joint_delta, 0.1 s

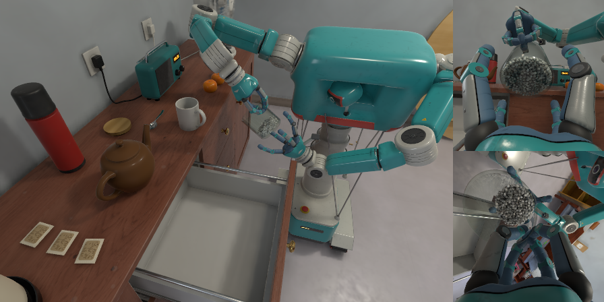R joints 137 107 -123 121 -33 70 128, 343 -292 340, -10 65 -75, 26 75 61, 0, tips 0 -10 123, 8 0 118, 0 0 119, -8 0 117. L joints 82 -4 -107 71 -96 -69 -49, 327 -254 250, 0 -80 60, -66 45 60, 125, tips 0 69 123, 70 0 123, 0 -69 123, -69 0 123. Torso joints 252. Camera 1022 -207 770, -71 -22 -67, -28 96 -2

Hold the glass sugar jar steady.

R500499500499501501500500t499527479i480500485m501477480r517500488 L492496522493484521504499t500500500i499500500m500501500r501500500
